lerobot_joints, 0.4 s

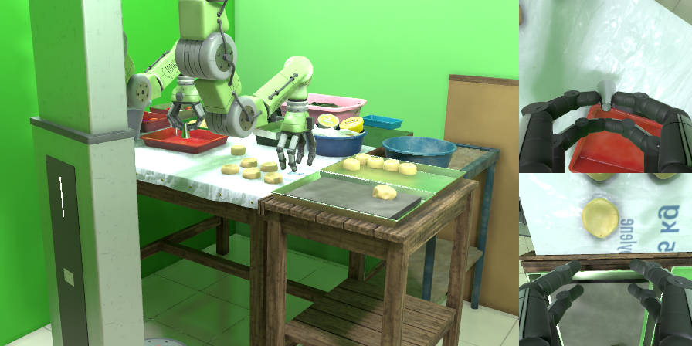R joints -12 2 17 91 124 142 126, 469 -118 69, 0 -1 -100, 98 18 0, 61, tips 18 -39 147, 18 39 146, -18 39 146, -18 -39 146. L joints 21 -11 37 87 120 147 45, 426 331 96, 0 0 -100, -58 82 0, 13, tips 18 15 131, 18 -14 131, -18 -6 131, -18 5 131. Torso joints 739. Base. Camera -756 -1250 530, 66 69 -28, 73 -69 1
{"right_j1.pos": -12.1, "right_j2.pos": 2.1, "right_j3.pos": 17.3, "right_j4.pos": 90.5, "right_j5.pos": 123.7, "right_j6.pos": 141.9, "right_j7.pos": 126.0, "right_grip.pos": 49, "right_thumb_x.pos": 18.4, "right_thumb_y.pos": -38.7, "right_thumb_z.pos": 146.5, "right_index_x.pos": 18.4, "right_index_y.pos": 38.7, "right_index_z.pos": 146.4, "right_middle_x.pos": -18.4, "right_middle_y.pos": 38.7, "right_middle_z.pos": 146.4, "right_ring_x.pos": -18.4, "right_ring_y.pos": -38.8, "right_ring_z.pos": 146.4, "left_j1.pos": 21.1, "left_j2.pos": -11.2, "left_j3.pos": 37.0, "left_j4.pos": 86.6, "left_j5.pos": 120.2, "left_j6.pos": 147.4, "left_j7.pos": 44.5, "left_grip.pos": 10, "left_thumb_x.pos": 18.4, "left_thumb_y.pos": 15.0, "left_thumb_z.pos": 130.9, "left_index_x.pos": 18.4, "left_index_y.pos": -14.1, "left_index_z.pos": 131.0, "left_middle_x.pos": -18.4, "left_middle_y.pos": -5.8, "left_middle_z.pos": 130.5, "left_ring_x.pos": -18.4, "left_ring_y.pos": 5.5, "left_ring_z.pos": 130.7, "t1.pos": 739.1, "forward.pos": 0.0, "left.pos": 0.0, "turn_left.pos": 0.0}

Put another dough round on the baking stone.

{"right_j1.pos": -22.0, "right_j2.pos": 3.0, "right_j3.pos": 15.7, "right_j4.pos": 91.0, "right_j5.pos": 124.3, "right_j6.pos": 141.9, "right_j7.pos": 136.0, "right_grip.pos": 49, "right_thumb_x.pos": 18.4, "right_thumb_y.pos": -38.8, "right_thumb_z.pos": 146.6, "right_index_x.pos": 18.4, "right_index_y.pos": 38.4, "right_index_z.pos": 146.5, "right_middle_x.pos": -18.4, "right_middle_y.pos": 38.7, "right_middle_z.pos": 146.5, "right_ring_x.pos": -18.4, "right_ring_y.pos": -38.9, "right_ring_z.pos": 146.4, "left_j1.pos": 21.1, "left_j2.pos": -11.1, "left_j3.pos": 37.0, "left_j4.pos": 86.6, "left_j5.pos": 120.2, "left_j6.pos": 147.4, "left_j7.pos": 44.5, "left_grip.pos": 0, "left_thumb_x.pos": 18.4, "left_thumb_y.pos": 7.0, "left_thumb_z.pos": 126.6, "left_index_x.pos": 18.4, "left_index_y.pos": -1.2, "left_index_z.pos": 123.1, "left_middle_x.pos": -18.4, "left_middle_y.pos": 5.1, "left_middle_z.pos": 124.2, "left_ring_x.pos": -18.4, "left_ring_y.pos": -5.5, "left_ring_z.pos": 123.7, "t1.pos": 739.1, "forward.pos": 0.0, "left.pos": 0.0, "turn_left.pos": 0.0}
